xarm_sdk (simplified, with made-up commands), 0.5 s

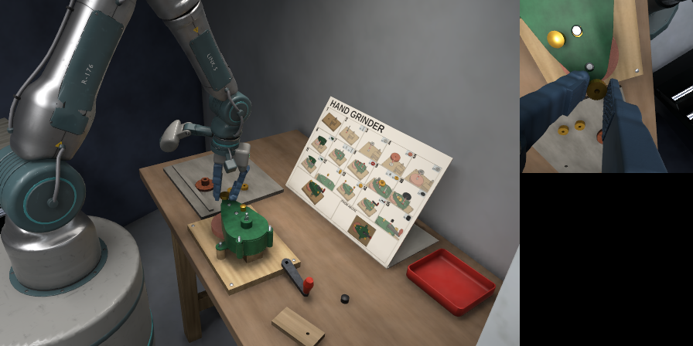R 444 -28 114, -8 11 -99, -57 81 13, 23. Base. Camera -213 -674 759, 66 52 -54, 62 -78 1
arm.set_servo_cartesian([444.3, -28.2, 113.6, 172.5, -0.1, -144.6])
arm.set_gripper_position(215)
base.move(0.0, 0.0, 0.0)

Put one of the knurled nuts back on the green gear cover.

arm.set_servo_cartesian([456.6, -28.4, 114.5, 171.9, 0.3, -213.9])
arm.set_gripper_position(99)
base.move(0.1, -0.2, 0.0)
